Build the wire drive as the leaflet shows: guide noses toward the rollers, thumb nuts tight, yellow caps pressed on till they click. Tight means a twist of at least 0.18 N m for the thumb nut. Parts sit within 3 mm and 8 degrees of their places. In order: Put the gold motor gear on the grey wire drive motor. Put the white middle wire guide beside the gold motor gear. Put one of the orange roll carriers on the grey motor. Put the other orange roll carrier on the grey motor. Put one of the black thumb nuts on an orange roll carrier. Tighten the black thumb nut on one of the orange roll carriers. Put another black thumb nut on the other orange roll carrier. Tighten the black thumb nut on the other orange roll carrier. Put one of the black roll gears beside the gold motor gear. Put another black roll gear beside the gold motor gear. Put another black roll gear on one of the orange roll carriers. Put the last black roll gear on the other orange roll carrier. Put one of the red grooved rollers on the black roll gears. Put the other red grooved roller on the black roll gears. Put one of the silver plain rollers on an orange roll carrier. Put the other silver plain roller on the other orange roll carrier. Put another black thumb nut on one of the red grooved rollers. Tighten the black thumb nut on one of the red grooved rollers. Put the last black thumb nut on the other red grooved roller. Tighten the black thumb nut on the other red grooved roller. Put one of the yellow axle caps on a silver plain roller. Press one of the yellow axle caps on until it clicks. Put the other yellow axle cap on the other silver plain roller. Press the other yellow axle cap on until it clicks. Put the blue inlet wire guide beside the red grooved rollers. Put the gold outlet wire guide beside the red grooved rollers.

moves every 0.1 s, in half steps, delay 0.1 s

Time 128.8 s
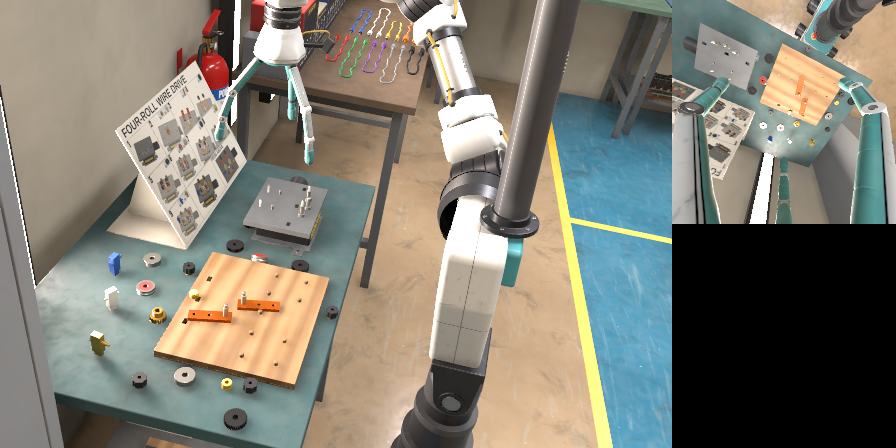C535 R491636512500600500472500404175t500404700i583548700m417548700e556580569

R502498497
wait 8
R500500496
R489508491t500506500i495497500m505497500
R474522481t500512500i490494500m510494500
R456538469t500511500i490494500m510494500
R439552458500502500500t500511500i491495500m509495500
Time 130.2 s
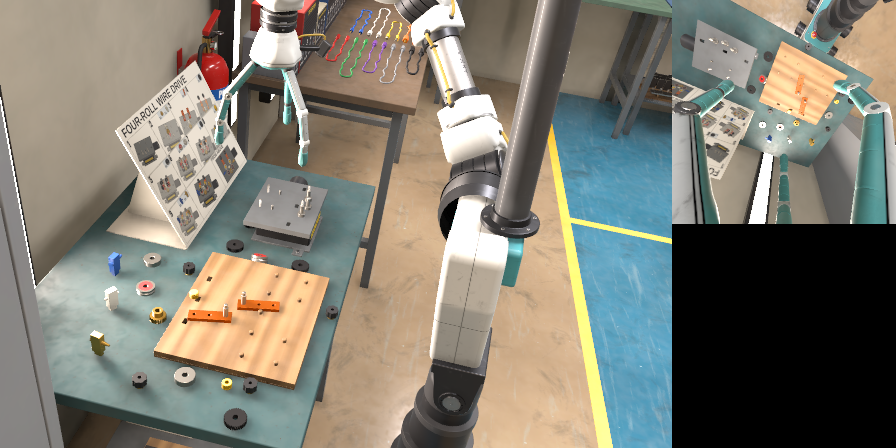C535 R487639510500600500472500404156t500416700i573542700m427542700e553581568

R426564449t500511500i490495500m510495500
R417572444502504501500t500511500i491495500m509495500
R414578442t500511500i491495500m509495500
R412578441501504503500t500511500i491494500m509494500
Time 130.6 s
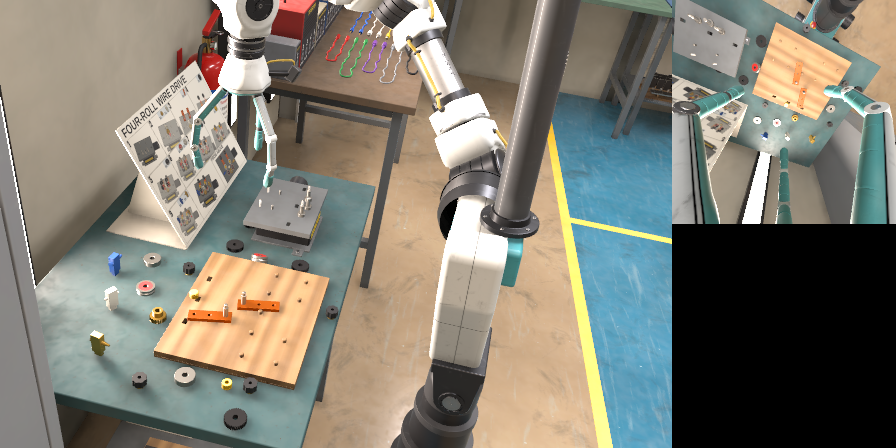C535 R476649503501600500470500404132t500428700i563536700m437536700e544582563

R412578441t500511500i491494500m509494500
R413578443499504502500t500511500i490494500m510494500
R414578445t500511500i490495500m510495500
R418574447t500511500i490495500m510495500
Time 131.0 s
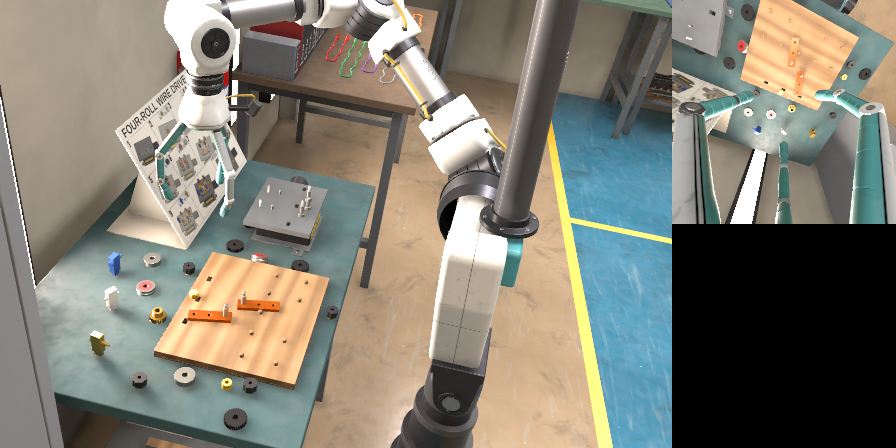C535 R461662494501600500468500405102t500444700i550529700m450529700e529586553

R427564450501502503500t500512500i490494500m510494500
R442552458t500512500i490494500m510494500
R464534472t500512500i490494500m510494500
Rt500512500i489494500m511494500
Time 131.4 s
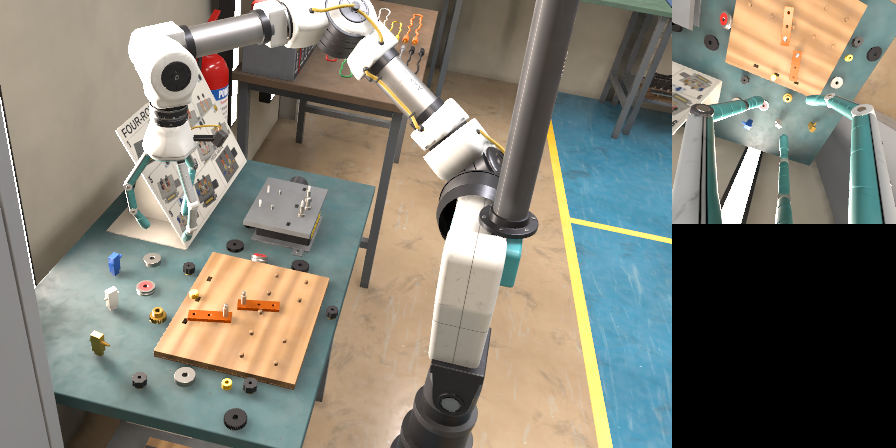C535 R449673486501600501468501405071t500460700i537521700m463521700e518593544

R496504495t500513500i489494500m511494500
Rt500513500i489494500m511494500
Rt500506500i490494500m510494500
Rt500503500i495497500m505497500
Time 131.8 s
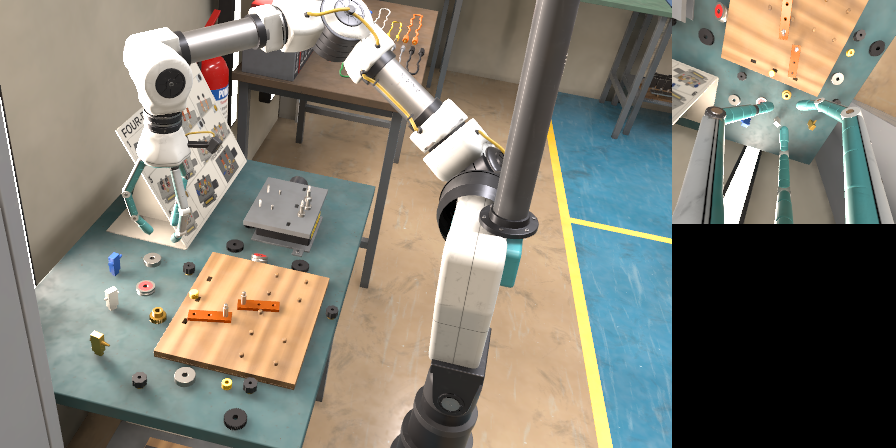C535 R448674486500600500467500405035t500477700i521513700m479513700e516594543

Rt500504499i497498499m503498499
Rt500501500i499499500m501499500
R503496495e500496496
hold
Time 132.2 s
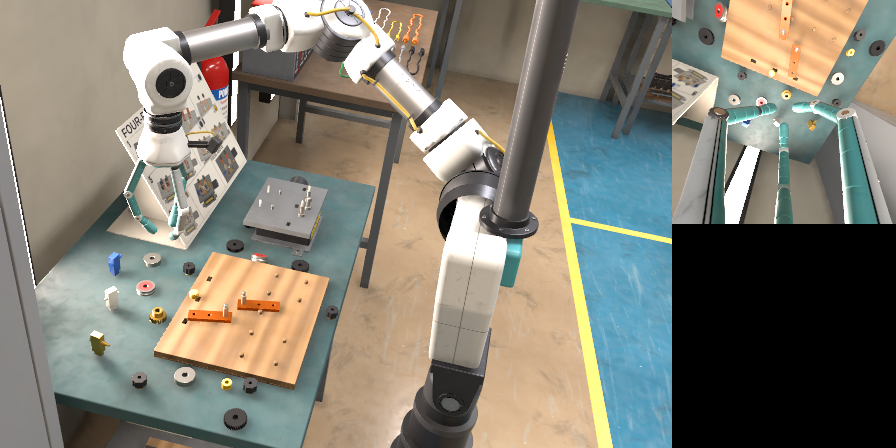C535 R448674486500600500467500405030t500479700i519511700m481511700e516594543

hold
hold
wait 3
Re497500501
R500500496e497496501
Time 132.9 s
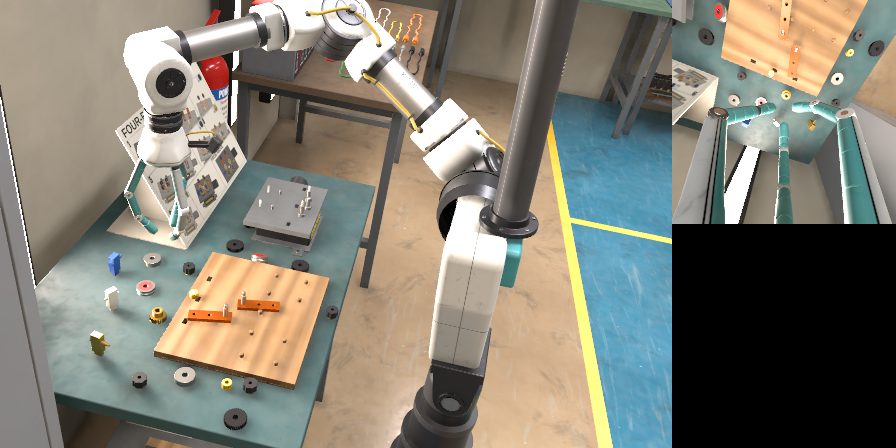C535 R448674485500600500467500405030t500479700i518511700m481511700e516593542

Re496490500
R502500497e496486500
Re496484500
Re496480500
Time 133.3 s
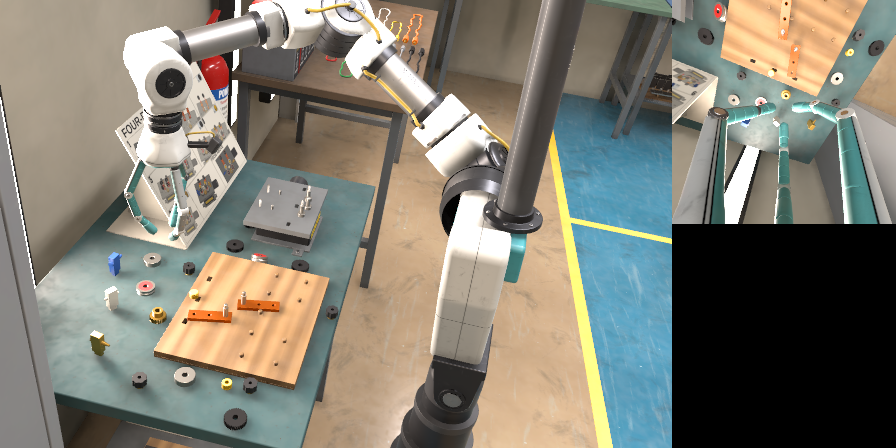C535 R448674485500600500467500405030t500479700i518511700m482511700e516591542

Re496478500
Re496474500
Re494474498
Re493474500
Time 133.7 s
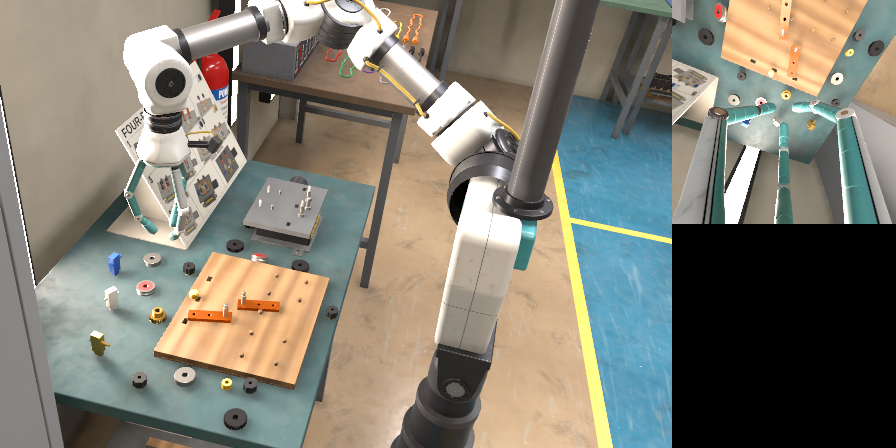C535 R448674485500600500467500405030t500479700i518511700m482511700e516587541

Re493474500
Re493474500
Re493474500
Re491474499
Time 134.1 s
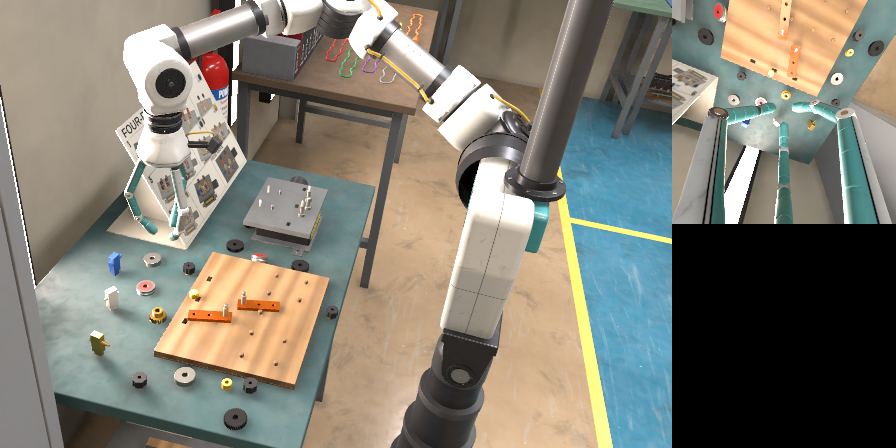C535 R448674485500600500467500405030t500479700i518511700m482511700e515582541

Re491474499
Re493476500
R502498497e493480500
Re494484501
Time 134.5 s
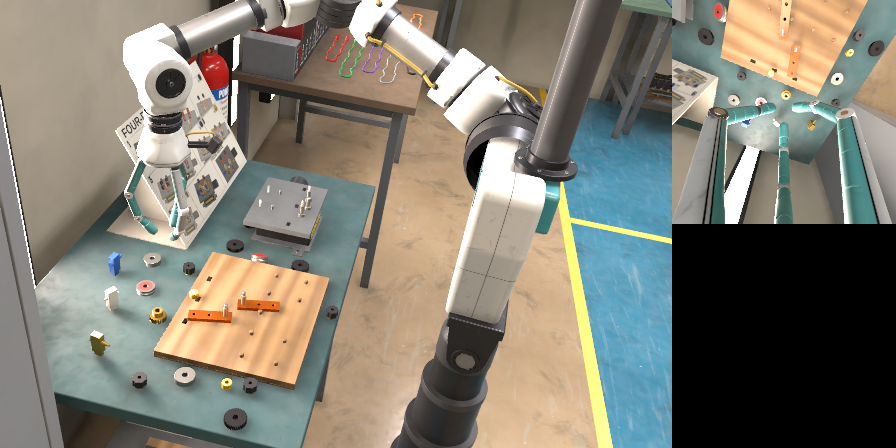C535 R448674485500600500467500405030t500479700i518511700m482511700e513576540

R502496497
Re497492501
hold
hold
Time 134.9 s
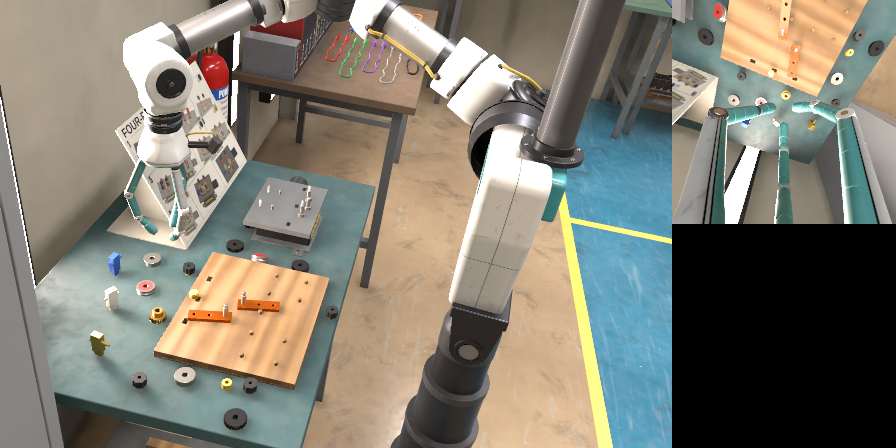C535 R448674485500600500467500405030t500479700i518511700m482511700e513574540

hold
hold
R499512497
R496532495500498500500
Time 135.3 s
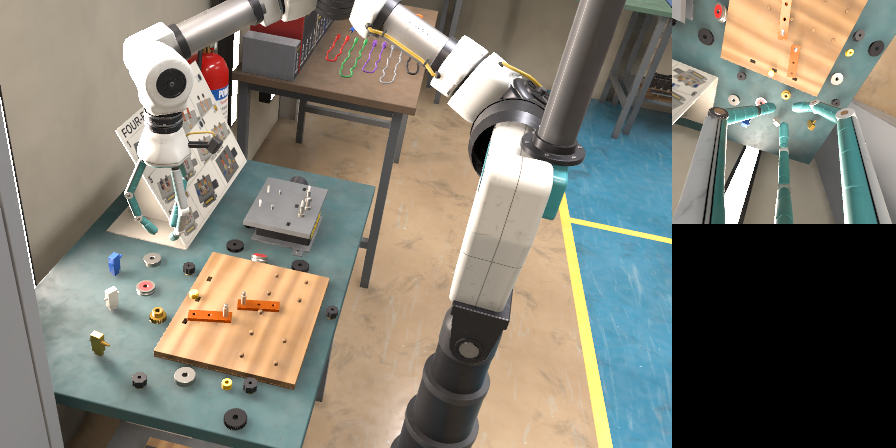C535 R448674485500600500467500405030t500479700i518511700m482511700e513574540

R494560494500494500500
R491580492500492500500
R489600491500490500500
R487612491500488500500
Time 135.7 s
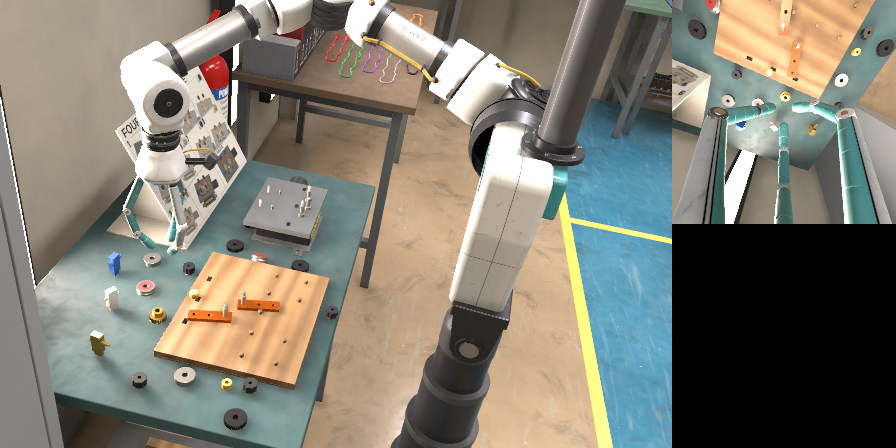C535 R447684485500600500470500404030t500479700i518511700m482511700e510579539

R488618490500486500500
R488616490499486502500e475592491
R491604492499488502500e480590494
R491590492499490502500
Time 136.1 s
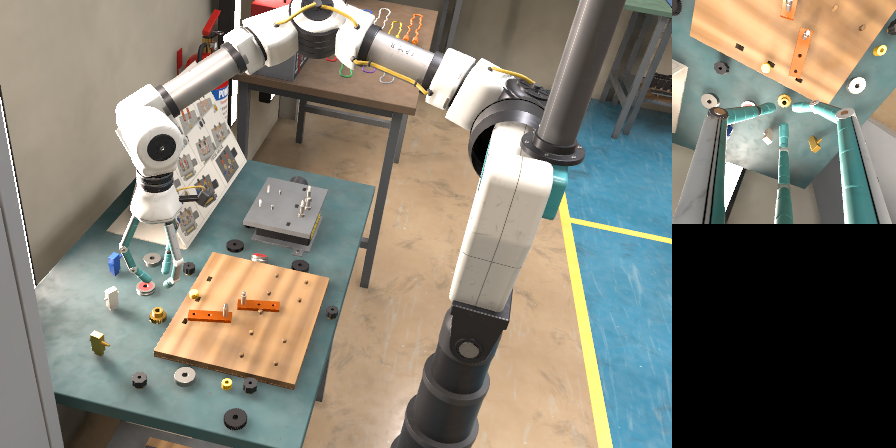C535 R444703483501600500478500403030t500479700i518511700m482511700e506591537

R493570493
R497554493502496501500
R498532496
hold
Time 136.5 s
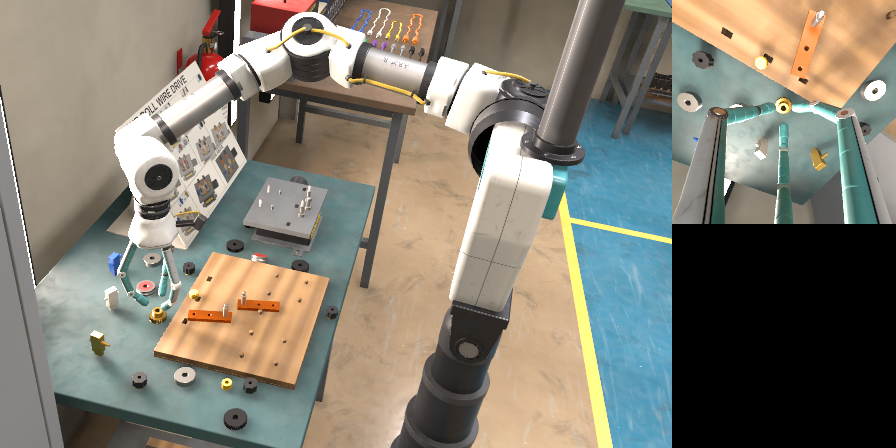C535 R443715483501600500481500402030t500479700i518511700m482511700e503602535

hold
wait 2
R502504497499498502500
R504512498
R504522498
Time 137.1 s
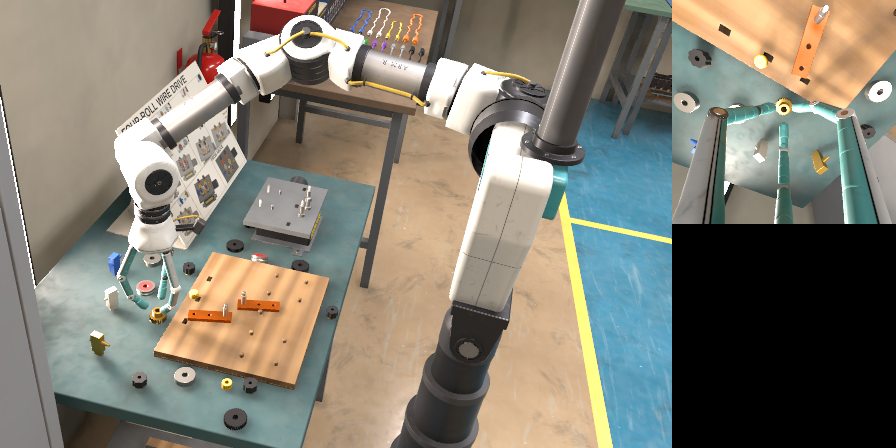C535 R443717483500600500482500402030t500479700i518511700m482511700e503603534

R503526499
R501522498
R501516498
R502508497
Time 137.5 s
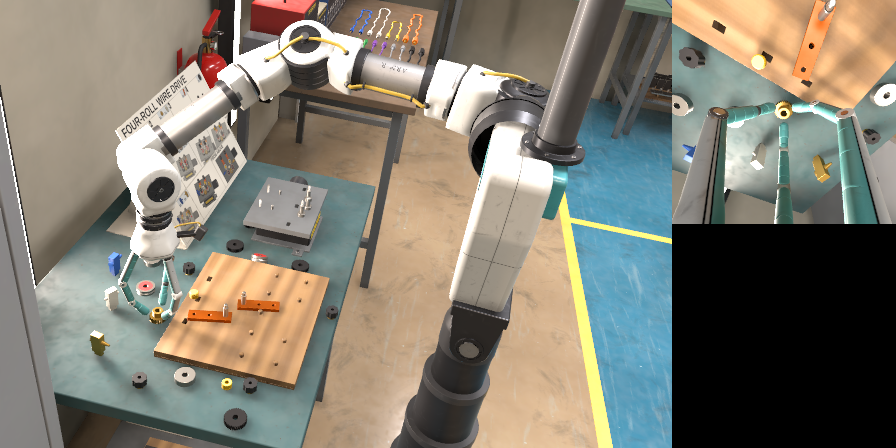C535 R443721483500600500482499402030t500479700i518511700m482511700e503606534

hold
hold
hold
Rt500504500i497498500m503498500
Rt500506500i495497500m505497500
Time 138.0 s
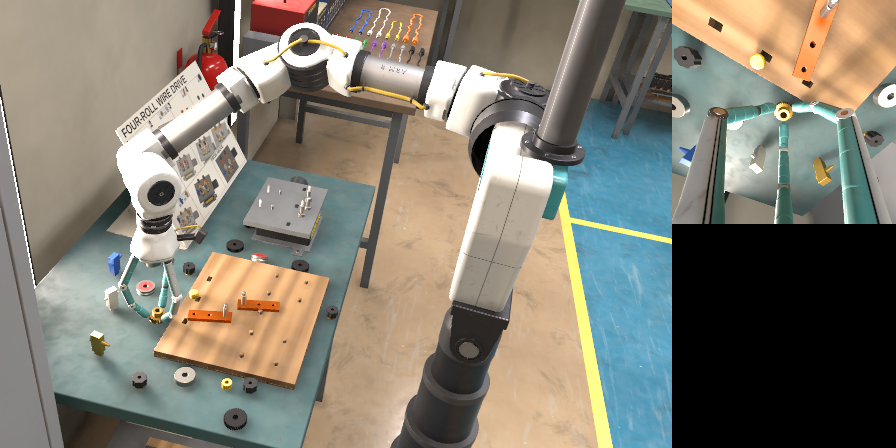C535 R443722483499600500482499402030t500479700i518511700m482511700e503607534

Rt500506500i495497500m505497500
Rt500506500i495497500m505497500
R501498498t500506500i495497500m505497500
Rt500503498i496498498m504498498
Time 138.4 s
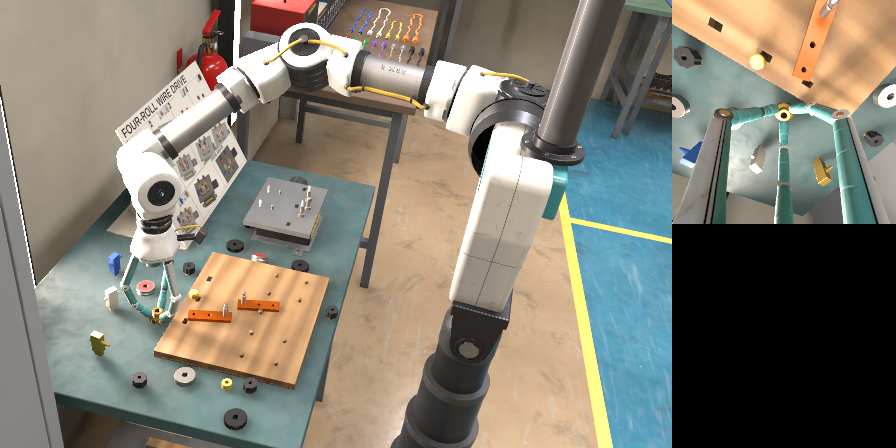C535 R443722483500600500482499402018t500485700i514508700m486508700e503607534

Rt500507497i490494496m510494496
Rt500512495i484491493m516491493
Rt500513496i483490493m517490493
hold
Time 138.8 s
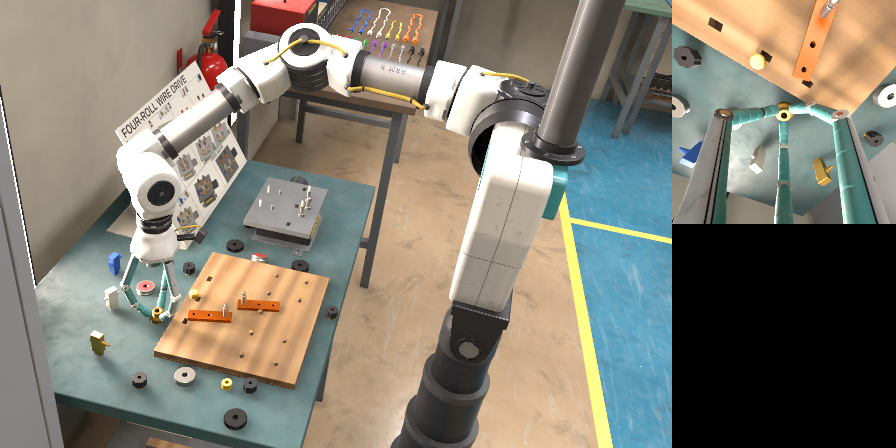C535 R443722483500600499482499402017t500486699i513508700m487507700e503607534

Rt500513496
hold
hold
R505480503
R512462510
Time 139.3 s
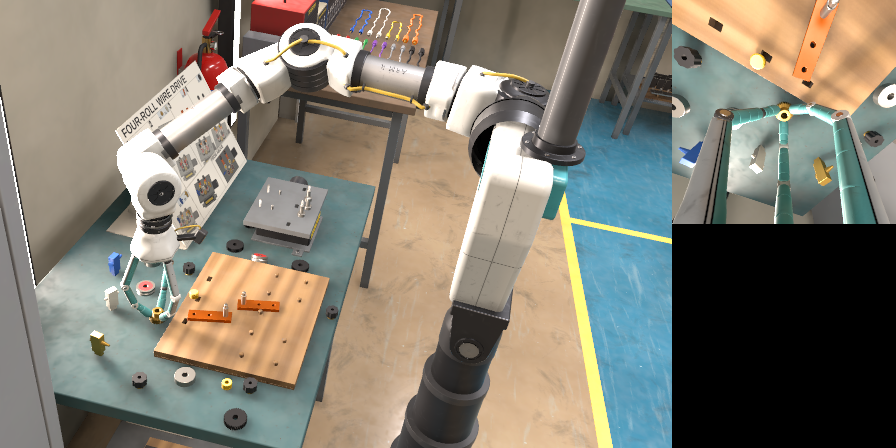C535 R443722483500600500482499402017t500487699i513509700m486507700e503607534

R526442529500502500500
R544432550500506500500
R560430572500508500500
R572434587500510500500
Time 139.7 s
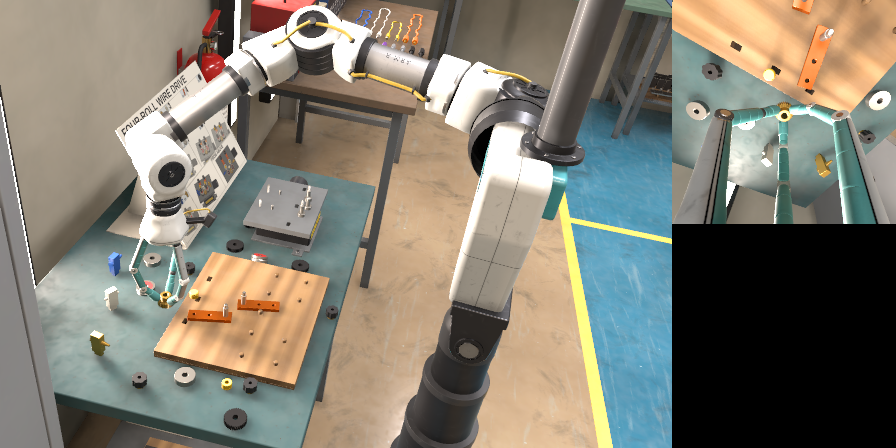C535 R448712490499600500480499402017t500487699i513509700m486507700e508597544

R579440594501510498500
R585446598499510497500e577466609
R586450599499510497500e584476609
R585454600501510498500e592480607
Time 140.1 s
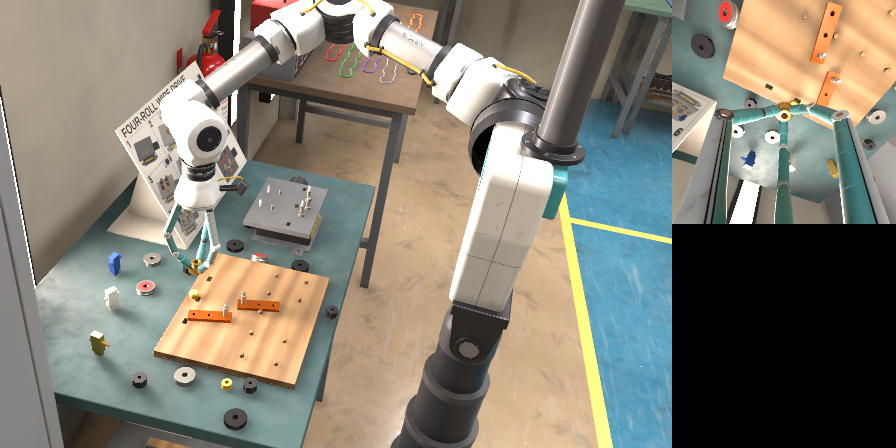C535 R462703506499600499474499403017t500487699i513509700m486507700e520589561

R585456600501508498500e597490601
R585460600501508498500e605500599
R585462600501510498500e613508597
R586466603501510498500e619506589
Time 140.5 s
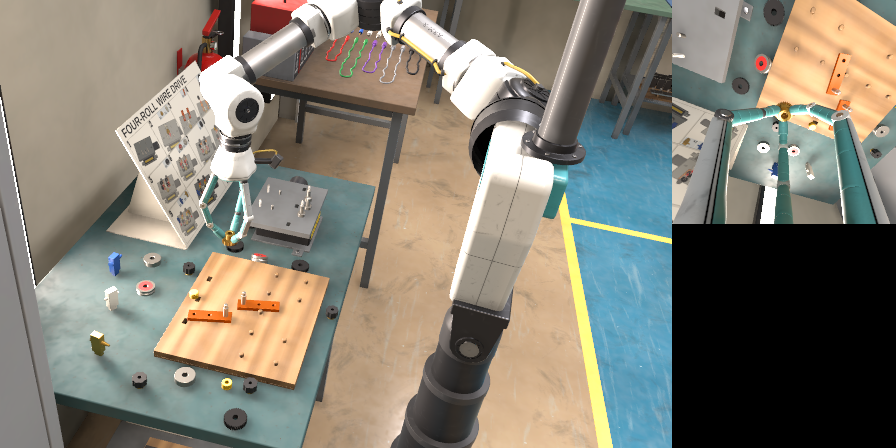C535 R474698521499600499470499405017t500487699i513509700m486507700e532588574

R588468603501510498500e627524587
R588472603501510498500e631526578
R588476603501510498500e635526568
R587480604501510498500e640532560
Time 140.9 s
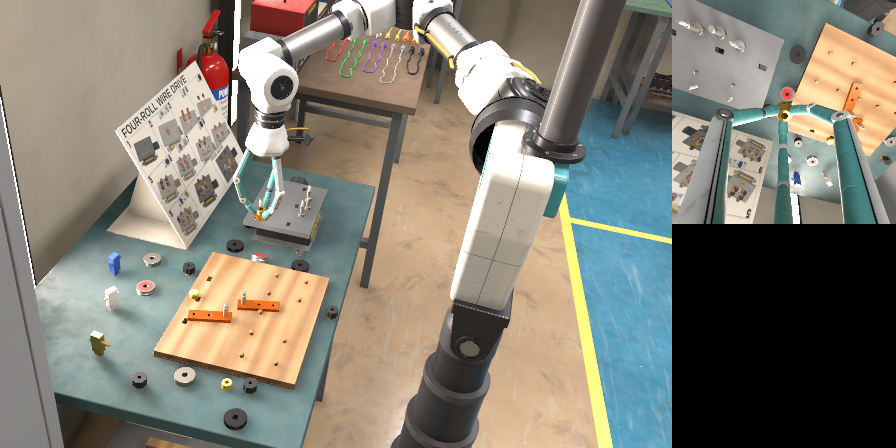C535 R488693539499600499465499406017t500487699i512509700m486506700e553590589

R587484604501510498500e643546552
R587490601501510498500e642548542
R579502594501508498500
R568512580501506498500
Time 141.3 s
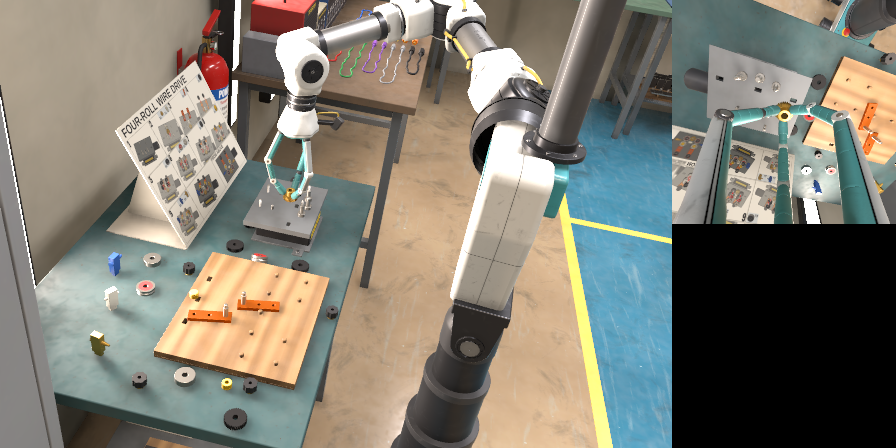C535 R502691556499600499459499409017t500487699i512509700m486506700e576596597

R550522556
R534528536
R518522516501502498500
R508512505
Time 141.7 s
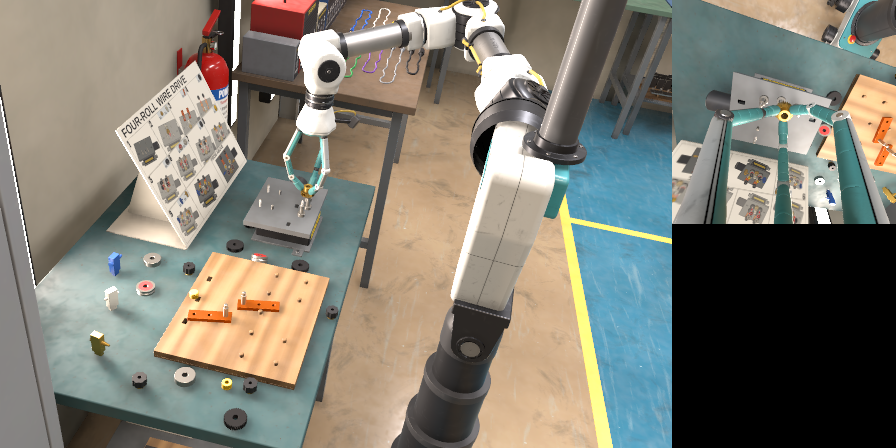C535 R510695566499600499458499409017t500487699i512509700m486506700e590602600

hold
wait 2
R501496498
R503496499501500503500
R503498499
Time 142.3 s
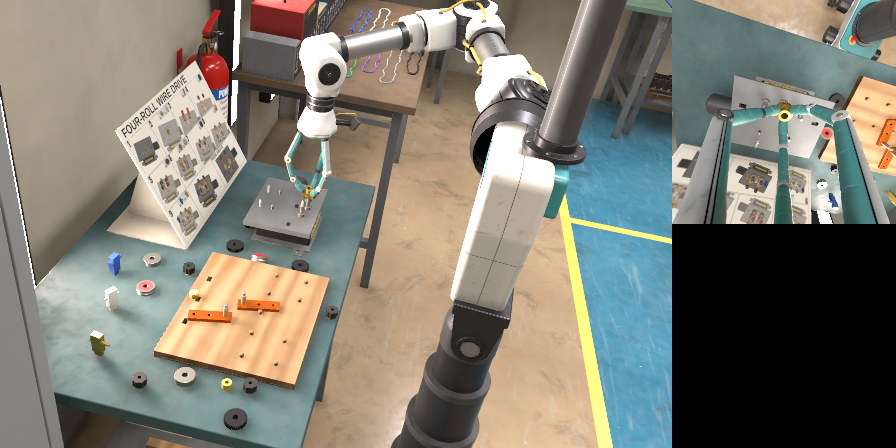C535 R511696567500600499457499410017t500487699i512509700m486506700e591602600

R503500499498500503500
R503502499499500502500
R501504498
R501506498
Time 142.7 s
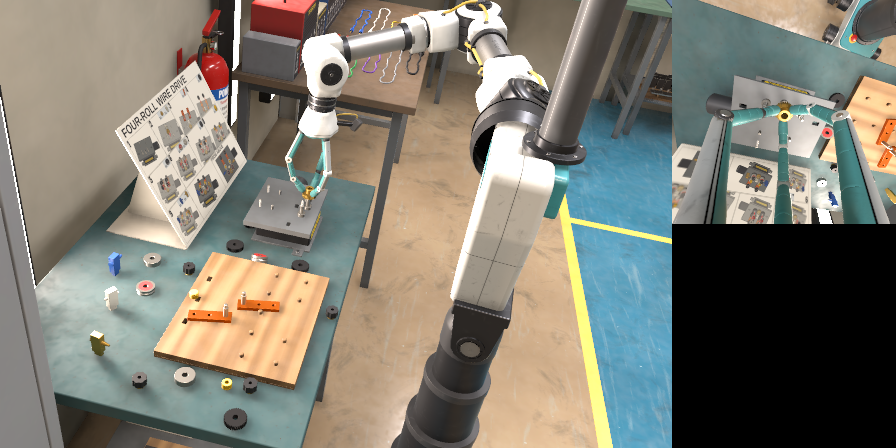C535 R511697567499600499457498410017t500487699i512509700m486506700e592603600

hold
R502504497
R502502497
R502504497
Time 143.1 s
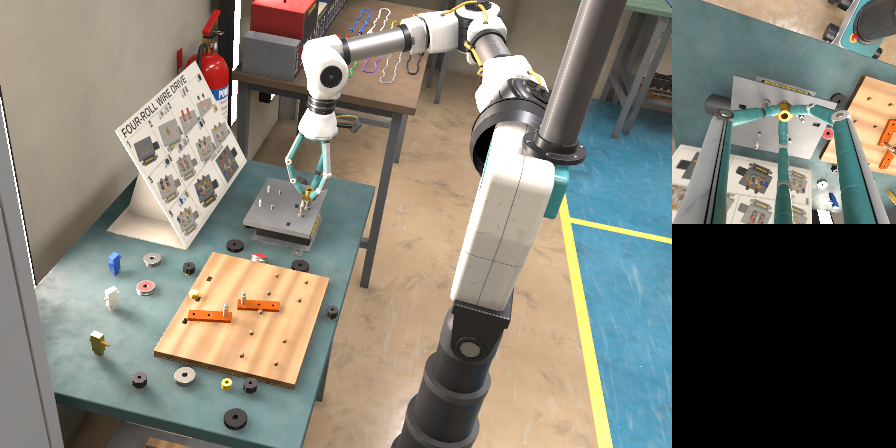C535 R511698567498600499457498410017t500487699i512509700m486506700e592603600

R501504498e508514503
R501504498e504510500
R501506498e506508502
R501508498e506506502
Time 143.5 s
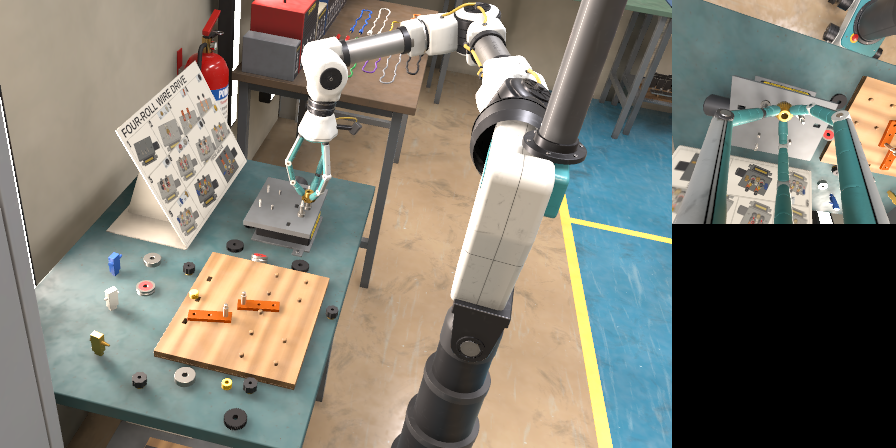C535 R511699567499600499457498410016t500487699i512509700m486506700e592604600

R502508497
R502508497
R502510497
R501510498
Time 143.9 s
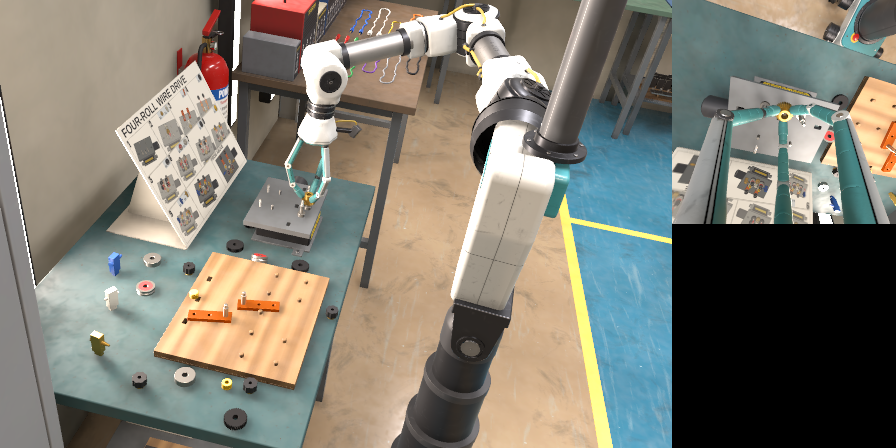C535 R511700567499600499457498410016t500487699i512509700m486506700e592605600

R501510498
R501508498
hold
R502502497
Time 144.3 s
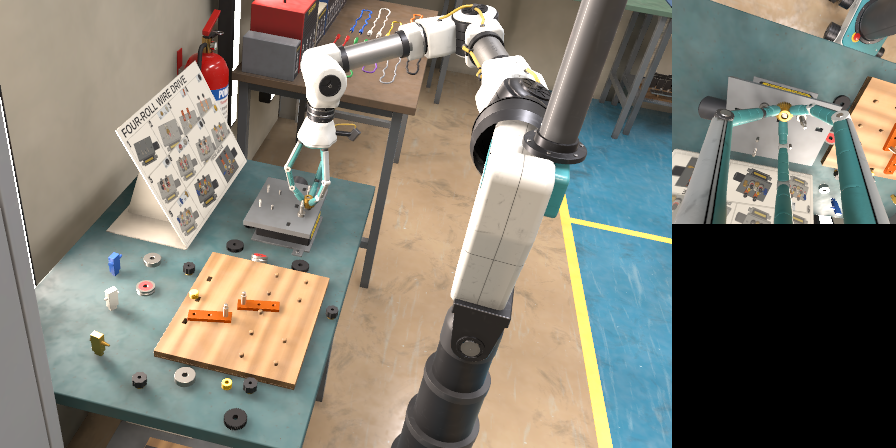C535 R511702567499600499457498410016t500487699i512509700m486506700e591605600

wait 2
Rt500512496m518492493
Rt500507497i489491495m513495495
Rt500499499i499497498m503500498
Rt500493500i505501499m497504499
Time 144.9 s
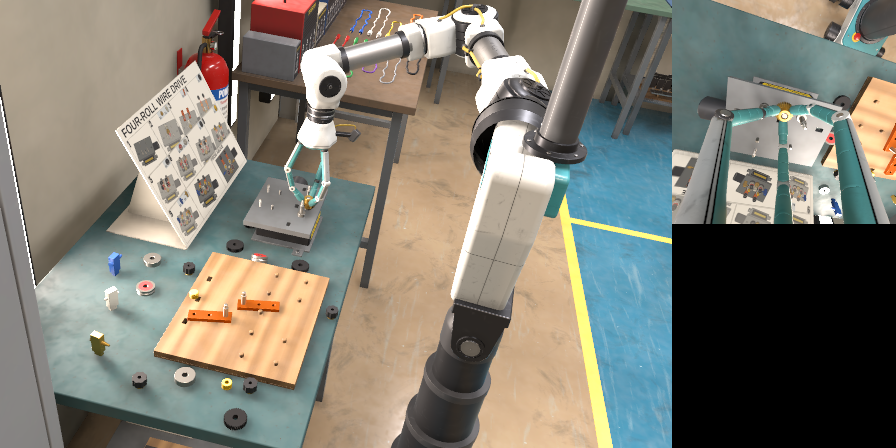C535 R511703567498600499457498410017t500487699i512509700m486506700e591606600

Rt500492501i506501500m496504500
Rt500494501i506502501m495503501
Ri502501500m498501500
Rt500501500
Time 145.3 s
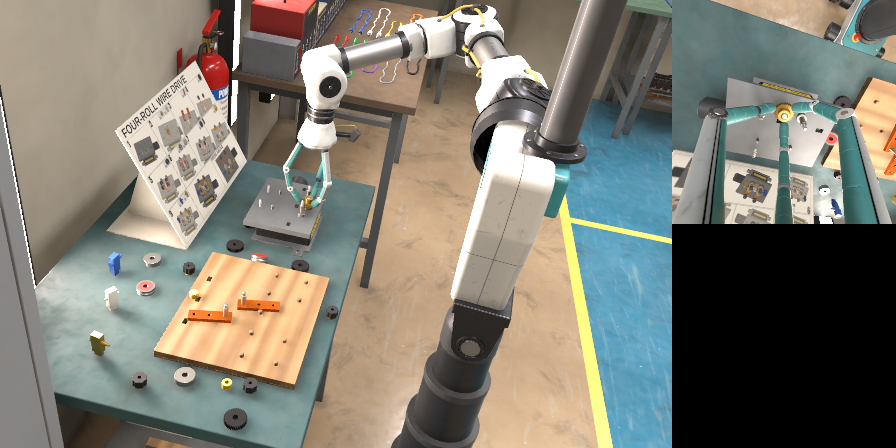C535 R511703567499600499457498410030t500479700i518510699m482511699e591606600

R499494497t500501500
R499478497
R494458491
R474444471
R447440449500502500500
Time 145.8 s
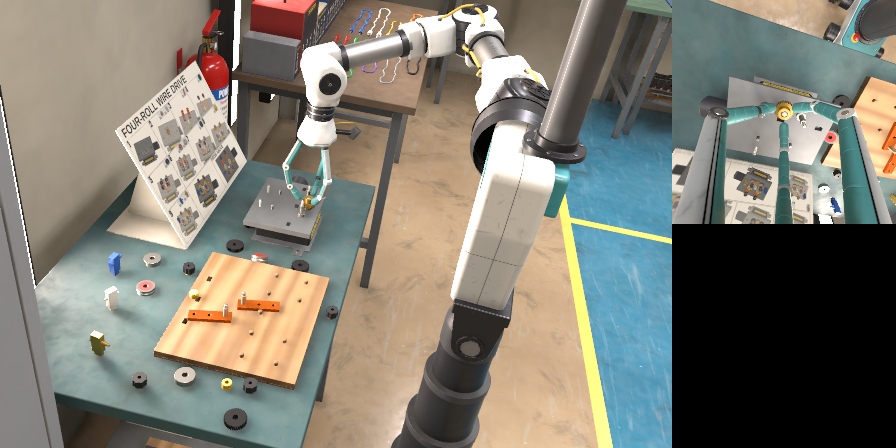C535 R511701567499600499457498410029t500479699i518510699m482510699e591605600

R422448426500504500500e398460484
R405460412500506500500e381460478
R399470406500508500500
R397478402500508500500
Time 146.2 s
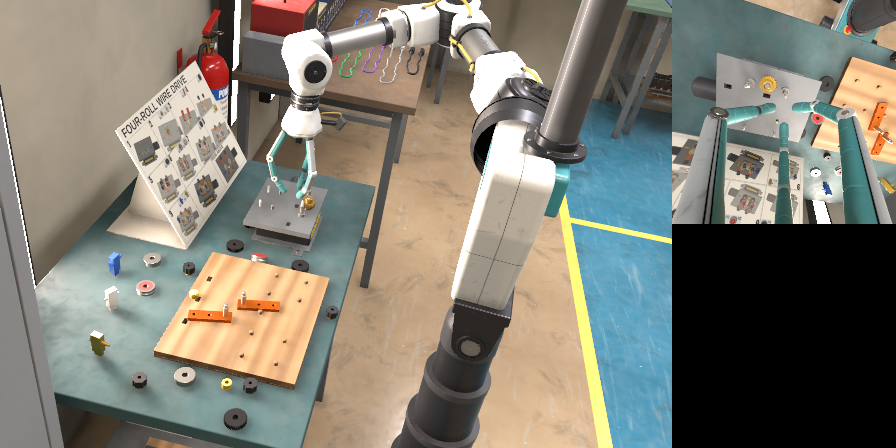C535 R500692557499600499455498410029t500479699i518510699m482510699e577599598

R397484402500508500500
R395490401500506500500
R395492401500506500500
R395496401500506500500e383494431
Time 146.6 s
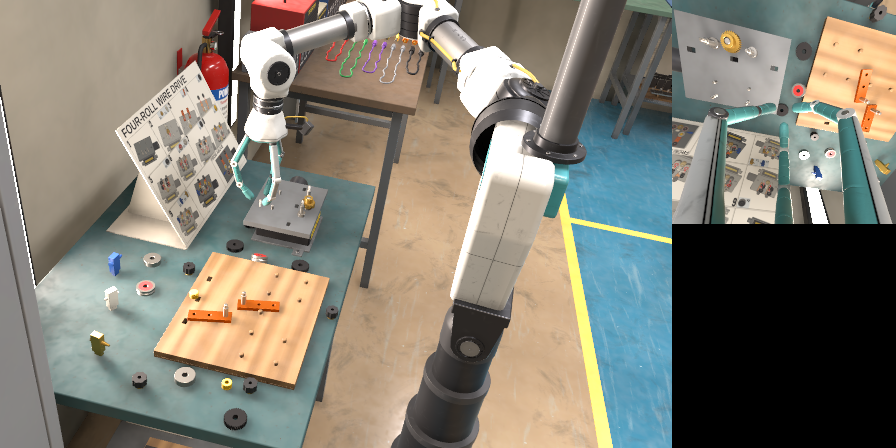C535 R483689542499600499451499413029t500479699i518510699m482510699e554596590

R395500401502506501500e389498425
R395502401501506503500e393502419
R397508402501506503500e396508411
R397510402499508502500
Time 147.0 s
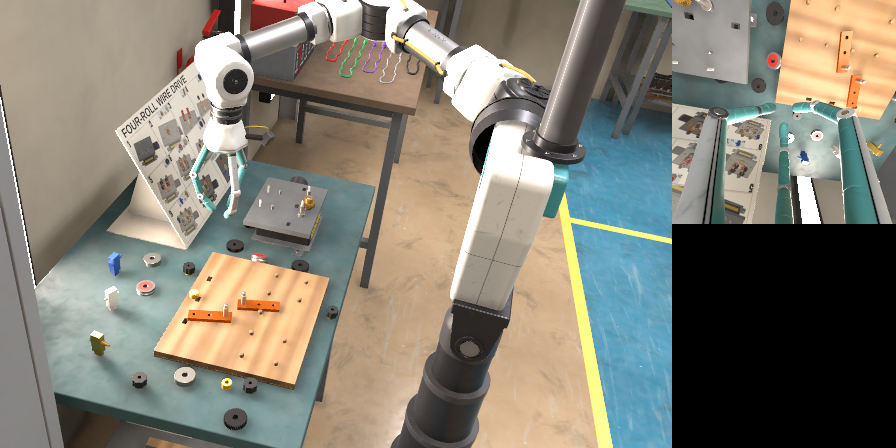C535 R463690524500600500448500414029t500479699i518510699m482510699e530595574

R397514402
R397518402500508500500
R396522404502506501500
R398528403502508501500
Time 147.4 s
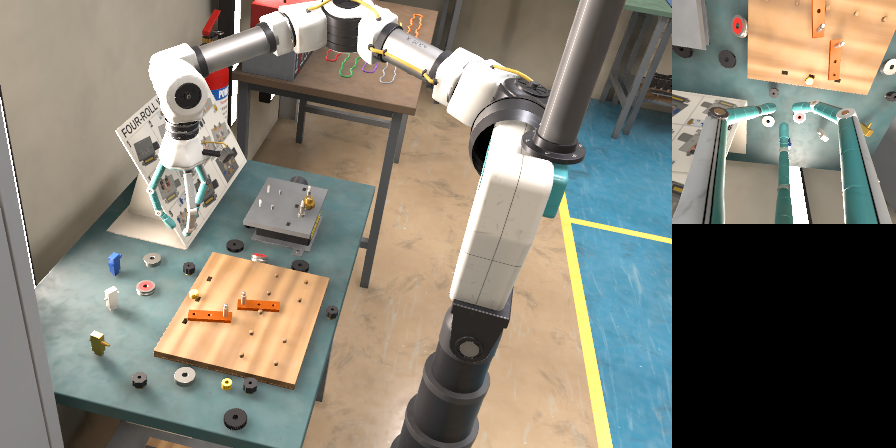C535 R445692509501600499445500417029t500479699i518510699m482510699e514599556

R402536405501506503500
R406544410501506503500
R417552422501506503500
R433558435501506503500
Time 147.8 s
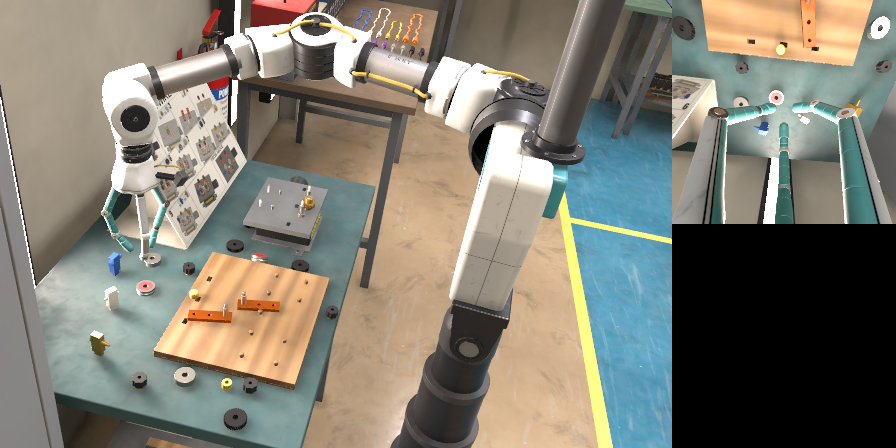C535 R430698496501600500442501418029t500479699i518510699m482511699e505605540

R454558456
R474552474
R489534488
R496518495
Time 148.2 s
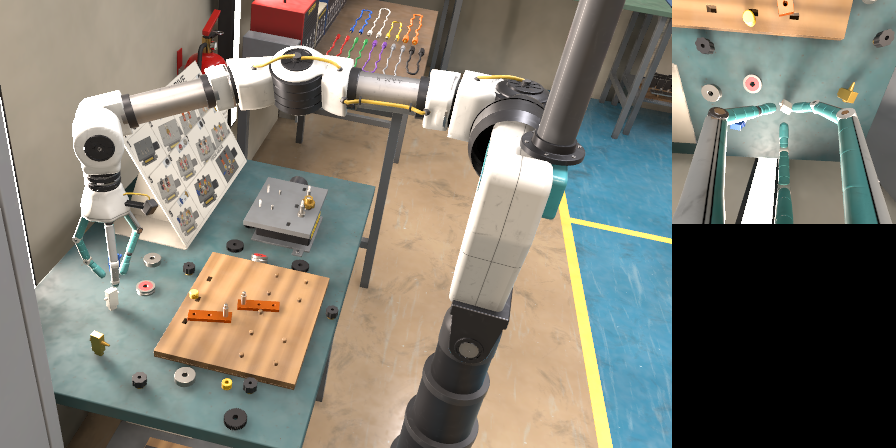C535 R421708487501600500440501420029t500479699i518511699m482511699e500616523

hold
hold
hold
R504504498
R502512497
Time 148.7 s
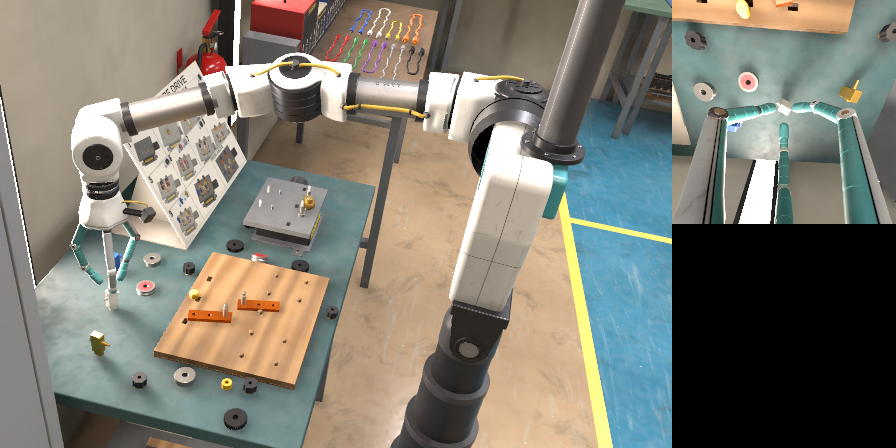C535 R420710487500600500440500420029t500479699i518511699m482511699e500617522

R502520497
R502524497502498501500
R501522498
R501516498
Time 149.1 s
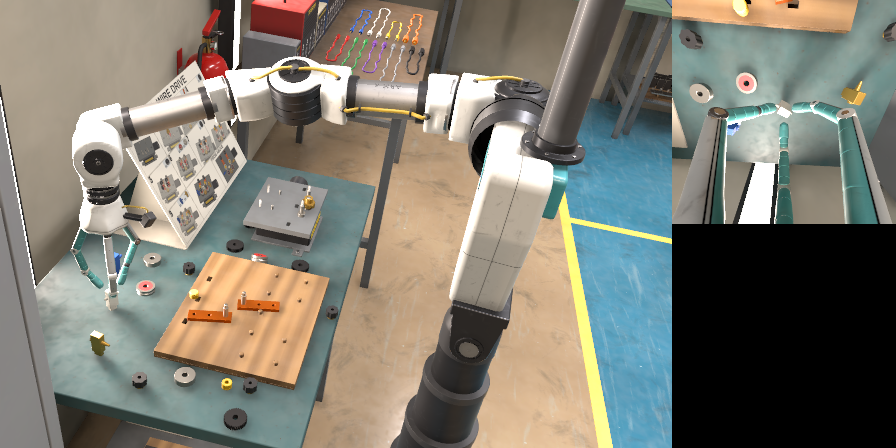C535 R420713487500600500440500420029t500479699i518511699m482511699e500618522

hold
hold
hold
hold
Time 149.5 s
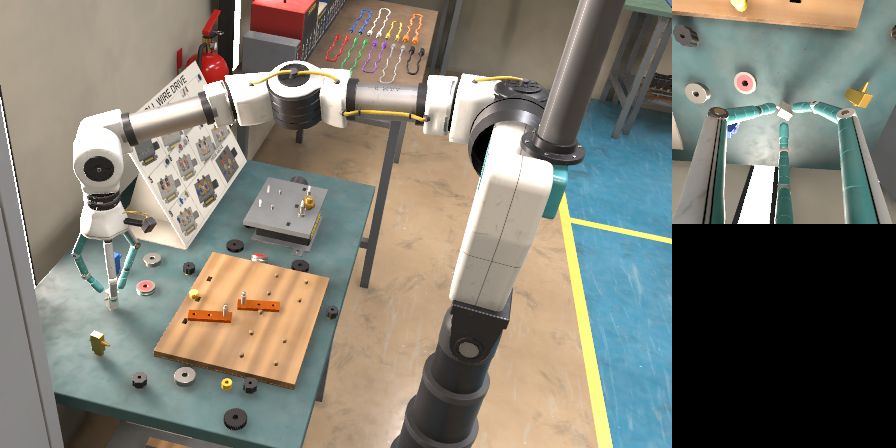C535 R420715487500600501441500420029t500479699i518511699m482511699e500620521

Rt500505500i497498500m504498500
hold
Rt500505500i497498500
Rt500505500i497498500m503498500
Rt500505500i497498500m503498500
